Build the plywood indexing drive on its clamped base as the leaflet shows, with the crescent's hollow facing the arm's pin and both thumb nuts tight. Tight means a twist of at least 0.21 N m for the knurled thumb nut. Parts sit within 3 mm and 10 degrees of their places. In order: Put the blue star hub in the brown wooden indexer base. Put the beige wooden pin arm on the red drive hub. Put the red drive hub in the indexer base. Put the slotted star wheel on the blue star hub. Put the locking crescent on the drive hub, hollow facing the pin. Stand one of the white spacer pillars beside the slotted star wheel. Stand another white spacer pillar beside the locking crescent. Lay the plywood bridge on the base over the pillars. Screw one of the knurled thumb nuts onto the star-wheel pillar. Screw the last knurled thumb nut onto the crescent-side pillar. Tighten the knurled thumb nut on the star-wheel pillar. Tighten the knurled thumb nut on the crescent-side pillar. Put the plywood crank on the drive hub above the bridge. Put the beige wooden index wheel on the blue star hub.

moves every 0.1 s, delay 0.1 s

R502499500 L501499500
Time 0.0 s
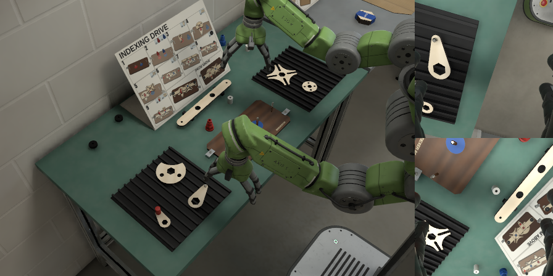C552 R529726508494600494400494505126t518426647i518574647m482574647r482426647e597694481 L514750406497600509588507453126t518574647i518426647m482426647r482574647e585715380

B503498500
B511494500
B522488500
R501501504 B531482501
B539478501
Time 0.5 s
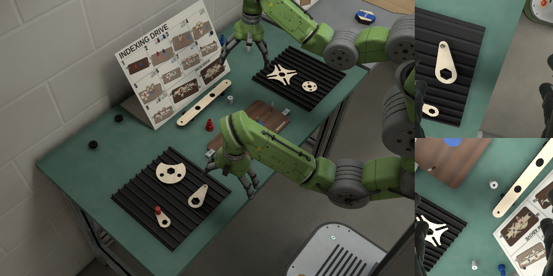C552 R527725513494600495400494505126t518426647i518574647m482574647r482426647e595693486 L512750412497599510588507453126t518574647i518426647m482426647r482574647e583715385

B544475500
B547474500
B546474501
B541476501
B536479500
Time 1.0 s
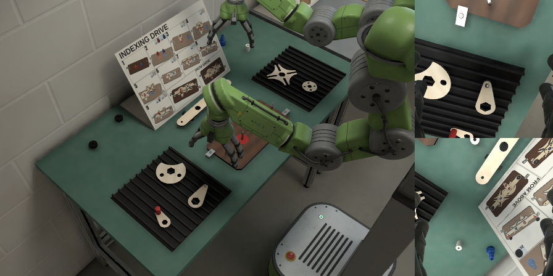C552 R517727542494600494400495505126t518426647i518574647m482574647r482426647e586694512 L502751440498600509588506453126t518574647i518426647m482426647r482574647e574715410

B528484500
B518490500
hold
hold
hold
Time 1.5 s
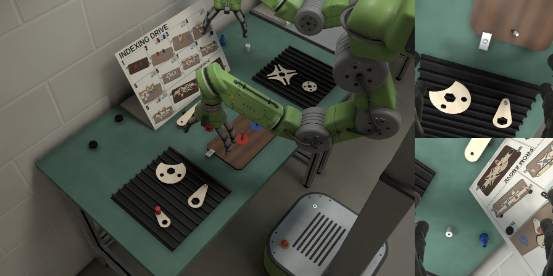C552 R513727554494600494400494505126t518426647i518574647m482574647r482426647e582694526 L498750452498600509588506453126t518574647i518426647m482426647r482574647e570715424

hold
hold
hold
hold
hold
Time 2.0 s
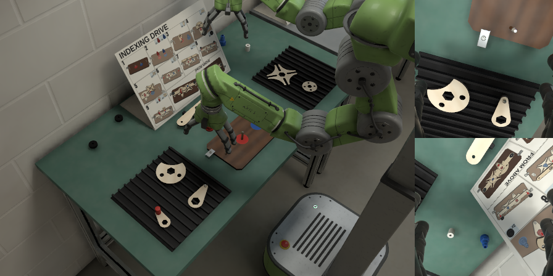C552 R513726552494600494400494505126t518426647i518574647m482574647r482426647e582694525 L498751451498600509588506453126t518574647i518426647m482426647r482574647e570715424

hold
hold
R503498504502488502500t500503500i500498500m500498500r500502500 L489498502500500501500t500497500i500503500m500503500r500497500
R504499511505474503500t500508500i500492500m500492500r500508500 L476495507500500502500t500492500i500509500m500509500r500491500e479495507
R503500517507463503500t500512500i500488500m500488500r500512500e503500501 L473484508500500508500t500488500i500512500m500512500r500488500e482494506
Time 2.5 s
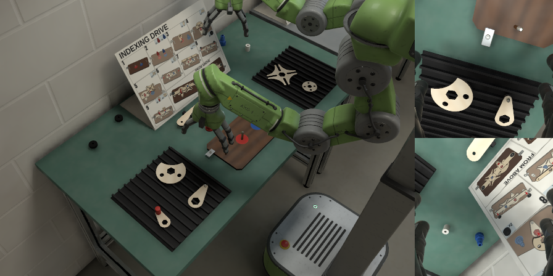C552 R514726554493600495401492492126t518428647i518572647m482572647r482428647e582694526 L495750451497600509588507453126t518572647i518428647m482428647r482572647e568715425

R503500520509456504500t500510500i500489500m500489500r500511500e504505504 L475473506499501514500t500489500i500511500m500511500r500489500e491499505
R505500521511453503500t500508500i500489500m500489500r500511500 L476465505499501517500t500492500i500511500m500511500r500489500e492502505
R506498521512452503500t500506500i500489500m500489500r500511500 L477462505499500518500t500495500i500511500m500511500r500489500
R505497520512453501500t500505500i500489500m500489500r500511500 L476464505499500516500t500495500i500511500m500511500r500489500
R505499520513453500500t500505500i500489500m500489500r500511500 L475468504499501514500t500494500i500511500m500511500r500489500
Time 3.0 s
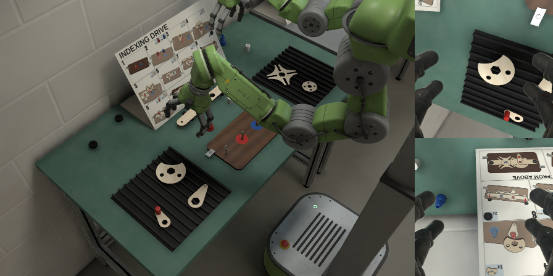C552 R515726565487599506441497419095t518443647i518554647m482554647r482446647e585696528 L480734455471595508583529452095t518557647i518447647m482447647r482553647e561714428

R504500521513453499500t500507500i500489500m500489500r500511500 L479475504499501511500t500493500i500511500m500511500r500489500
R503500521514453498500t500508500i500489500m500489500r500511500 L485482503500500508500t500492500i500511500m500511500r500489500
R503499521515453497500t500509500i500489500m500489500r500511500 L493489502500500505500t500491500i500511500m500511500r500489500
R505499520516454496500t500509500i500488500m500488500r500512500 L499495500t500491500i500505500m500505500r500495500
R505499520516454495500t500509500i500488500m500488500r500512500 Lt500491500i500504500m500504500r500496500
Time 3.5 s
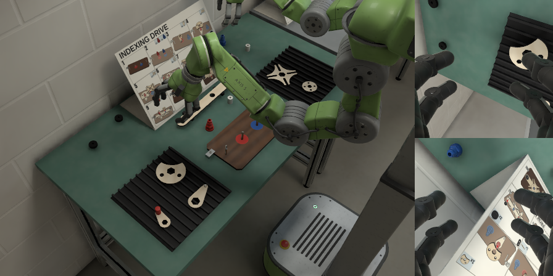C552 R516727577481597517527522406067t518454647i518537647m482537647r482463647e588698530 L470724457457590508577541451067t518545647i518463647m482463647r482537647e556713430

R504498521517454494500t500509500i500489500m500489500r500511500 Lt500491500
R504500521517455493500t500511499i500494499m500494499r500506499 Lt500495499i500511498m500511498r500489498
R503500520518455492500t500512499i500496499m500496499r500504499 Lt500499500i500501500m500501500r500499500
R502500520519455491500t500503500i500494499m500494499r500506499 Lt500498500i500499500m500499500r500501500
R502501520519456490500t500509498i500483495m500483495r500517495
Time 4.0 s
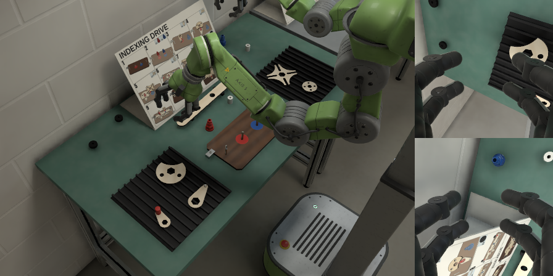C552 R517726589474593527589534471039t518471646i518525646m482525646r482475646e591700532 L470724456457590508577541451052t518536647i518468646m482468646r482532646e556713430

R501503518520457489500t500503500i500501500m500501500r500499500
R498504517520458488500t500507499i500496499m500496499r500504499
R493508516520460488500t500500501i500509502m500509502r500491502
R489511516518465489500
R492513519511478493500
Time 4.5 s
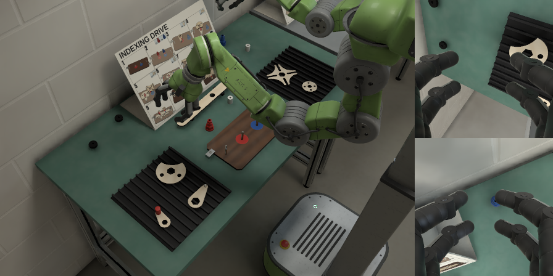C552 R514730599469587537585508553029t518476646i518521645m482521645r482479645e593702534 L470724456457590508577541451053t518534647i518466647m482466647r482534647e556713430

R497512520505491498500
R501507513i500501501m500501501r500499501
hold
hold
R502499498500500500500
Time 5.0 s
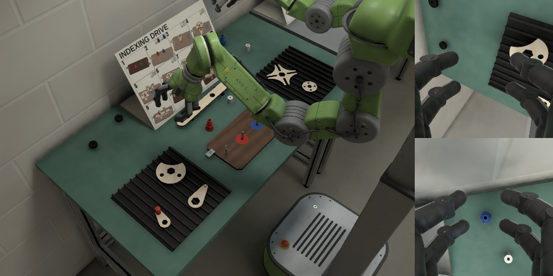C552 R512734606467586539577500564034t518475646i518525647m482525647r482475647e593699536 L470724457457590507577541451053t518534647i518466647m482466647r482534647e556713430

R501499499
hold
hold
hold
L502499500
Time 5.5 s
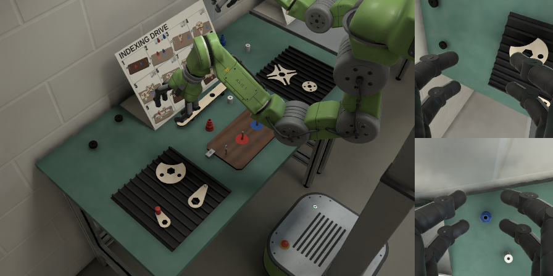C552 R512734606467586539577500564034t518475646i518525647m482525647r482475647e593699536 L470724456457590508577541451053t518534647i518466647m482466647r482534647e556713430

R503498500 L503498500
hold
hold
hold
R501500499 L501500500
R501503499e499504501 L501504500e498506501
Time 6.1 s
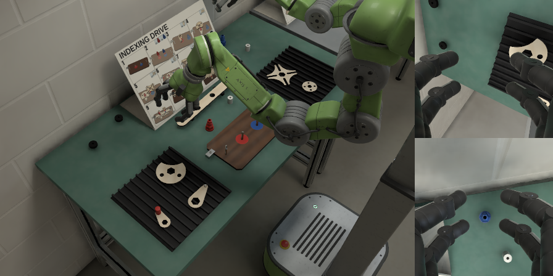C552 R513734606467586539577500564034t518475646i518525647m482525647r482475647e593699536 L471724457457590508577541451053t518534647i518466647m482466647r482534647e556713430

R502510499e499511501 L501510499e498513501
R502517500e499517501 L501517499e498519501
R501523500e499521501 L501523500e499523501
R501528500e499523500 L501528500e501526500
R501525500e499522500 L501525500e500524500
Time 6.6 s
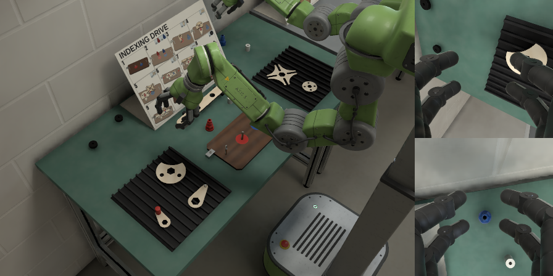C552 R513743606467586539577500564034t518475646i518525647m482525647r482475647e593707536 L471733457457590508577541451053t518534647i518466647m482466647r482534647e556721430

R502523499e499521500 L501523500e500523500
R502520499e499520500 L502520500e499522501
R501519499e499519501 L502519499e499521501
R501519499e498519501 L501519499e499520501
R501516499e498518501 L501517500e497519501
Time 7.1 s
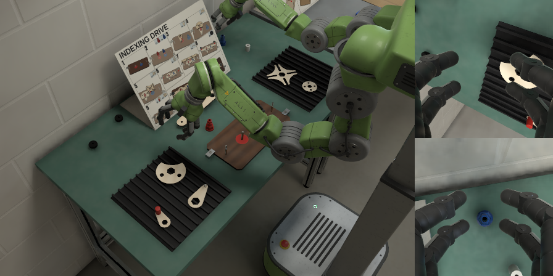C552 R513755606467586539577500564034t518475646i518525647m482525647r482475647e593719536 L471746457457590508577541451053t518534647i518466647m482466647r482534647e557733430

R501510500e498513501 L501510500e497514502
R501502500
hold
hold
hold
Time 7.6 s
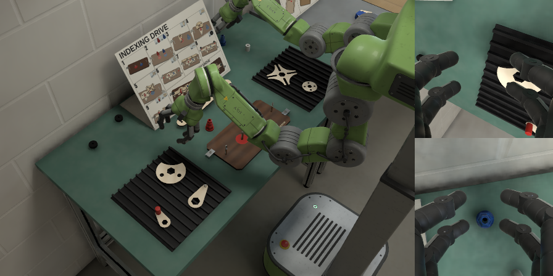C552 R512759606467586539577500564034t518475646i518525647m482525647r482475647e593725536 L471749457457590508577541451053t518534647i518466647m482466647r482534647e556739430

hold
R500504501500497500500
R500509501500493500500
R500514502500491500500
R500518502500491500500
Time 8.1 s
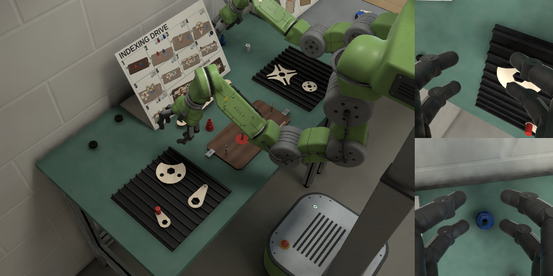C552 R512762606465586537572500569034t518475646i518525647m482525647r482475647e593726537 L471750457457590508577541451053t518534647i518466647m482466647r482534647e556739430

R500518501500493500500
R500517499
R501514499
R501510499
R501505500
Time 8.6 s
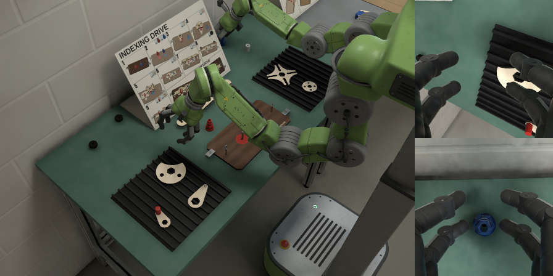C552 R512771607462586534566500575034t518475646i518525647m482525647r482475647e595727537 L471750457457590508577541451053t518534647i518466647m482466647r482534647e556739430

hold
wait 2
Rm500493501r500507501
Rm500486496r500514496
Rm500486496r500514496
Rm500486495r500514495
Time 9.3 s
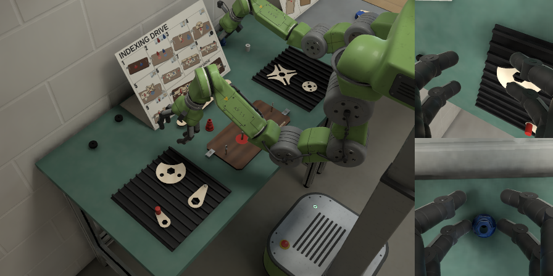C552 R511772607462586534566500575034t518475646i518525647m482519647r482481647e595727537 L471750457457590508577541451053t518534647i518466647m482466647r482534647e556739430

Rm500487494r500513494
hold
hold
Rm500488495
Rr500513495
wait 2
R502484499 L506499497499500496500
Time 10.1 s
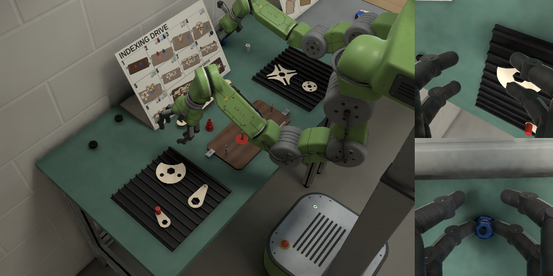C552 R511772607462586534566500575034t518475646i518525647m482514644r482484645e595727537 L471750457457590508577541451053t518534647i518466647m482466647r482534647e556739430

R502468498 L511498495499500491500
R505455493 L516499493498499486500
R510452484500499500500 L519499492497499483500
R517462470500498500500 L520499491497500482500
R524478456 L519500491497500482500
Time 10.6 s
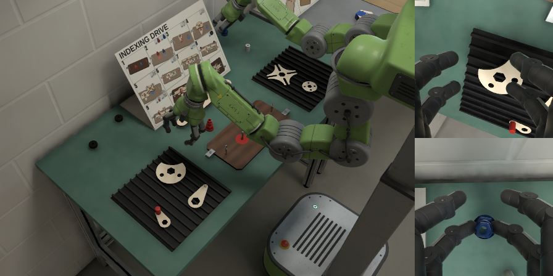C552 R513755604461586534566500575034t518475646i518525647m482514644r482484645e595727537 L477750454475597504584524451053t518534647i518466647m482466647r482534647e555731430

R525489449499498499500 L517508492497499485500
R523495446499497499500 L515516493498499488500
R520499444 L509521496499500493500
R516501444499498499500 L503522499
R513502443499497499500 L501514500
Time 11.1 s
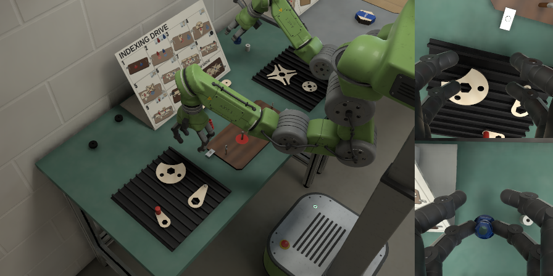C552 R525749577460586533563500578034t518475646i518525647m482514644r482484645e603741523 L486756450499600500587500451053t518534647i518466647m482466647r482534647e555721429

R511503442499497499500 L501504500
R510504441500498499500e510514473
R510505442500498499500e510513474
R509505446499498499500e511510477
R509506451499498499500e511507479
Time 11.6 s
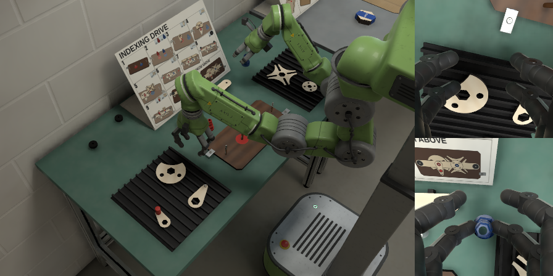C552 R531751545459586531559499580034t518475646i518525647m482514644r482484645e610750507 L486760450500600500587500450053t518534647i518466647m482466647r482534647e555724429

R509508461e511507484
R507508472e510506489
R504505486e506503495
R503502496e502501499
Re500500501
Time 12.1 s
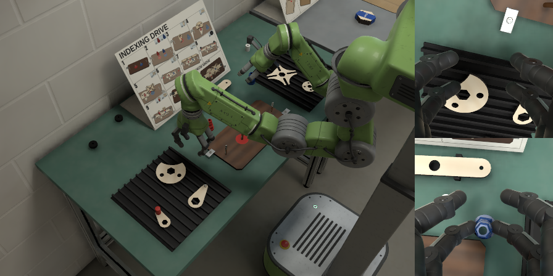C552 R534754527459586530558499581034t518475646i518525647m482514644r482484645e615753499 L486760450500600500587500450053t518534647i518466647m482466647r482534647e555724429

hold
R501499500 L501499500
B494506500
B483516500
B471526499
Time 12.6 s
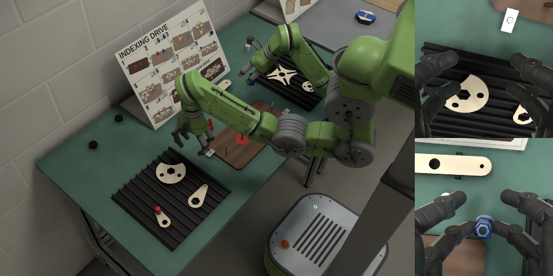C552 R534755526459586530558500582034t518475646i518525647m482514644r482484645e615753498 L485760450500600499587500450053t518534647i518466647m482466647r482534647e555724428

B463533499
B459536500
B460536500
B465532500
B474524499
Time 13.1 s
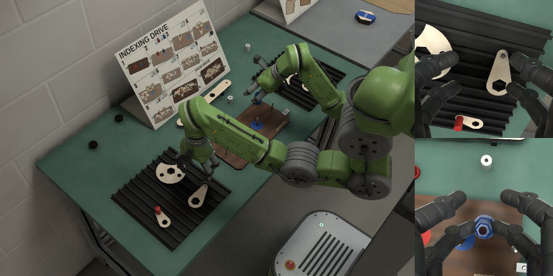C552 R538754499459586530558499581034t518475646i518525647m482514644r482484645e619753472 L489759422499600500587501450053t518534647i518466647m482466647r482534647e558724402

B485513499
hold
hold
hold
hold
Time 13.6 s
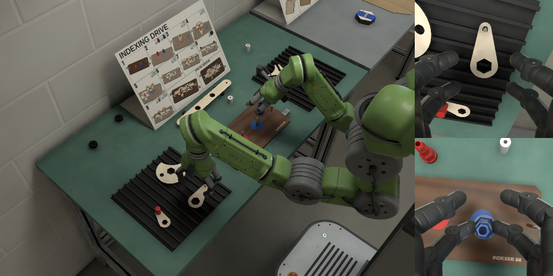C552 R539754491459586530558499581034t518475646i518525647m482514644r482484645e620753463 L490760414499600500587500450053t518534647i518466647m482466647r482534647e559724393

hold
hold
hold
hold
hold
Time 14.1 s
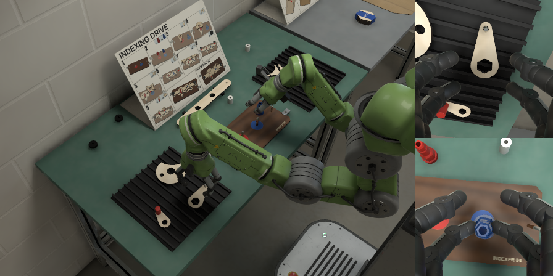C552 R538754490459586530558499581034t518475646i518525647m482514644r482484645e620753463 L490760413500600500587500450053t518534647i518466647m482466647r482534647e559724392

R500504499500498500500 L501505500
R499508496500496501500 L501511497
R500508496499496501500 L501517495e503508498
R500507498499496500500 L501520496
R501504499 L501520497
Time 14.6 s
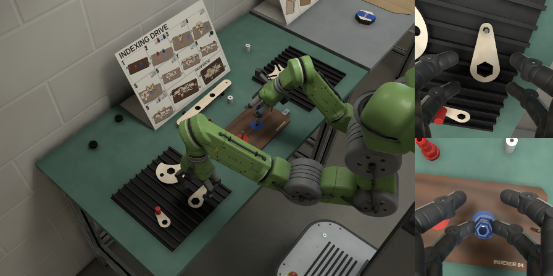C552 R538757489457586528555500584034t518475646i518525647m482514644r482484645e621754462 L489764413500600500587500450053t518534647i518466647m482466647r482534647e560727392

L501519499
L501515500
L501510500
L502505500
hold
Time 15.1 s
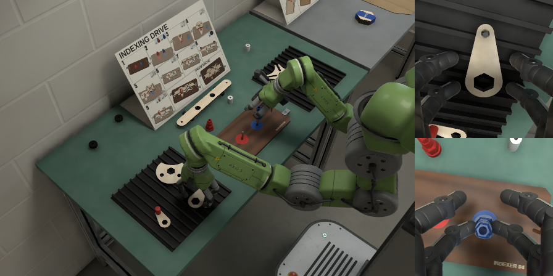C552 R538758489457586527553500585034t518475646i518525647m482514644r482484645e622754463 L489774412500600500587500450053t518534647i518466647m482466647r482534647e561733391

hold
hold
R501501500 L501499500
R501503500501499500500
R501504500
